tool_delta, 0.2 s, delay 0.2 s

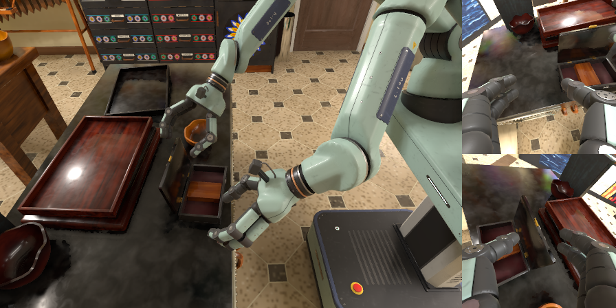R -145 506 569, -54 65 -54, -82 -25 51, 76, tips 0 -50 177, 15 49 178, -15 49 178. L -15 511 326, -74 67 5, 15 9 99, 85, tips 0 54 176, 15 -53 178, -15 -53 178. Camera 686, -1 70 71, 100 1 0

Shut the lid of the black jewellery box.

R466493534498500499484t500508500i500492500m500492500 L500500500500500500535t500518500i500481500m500482500
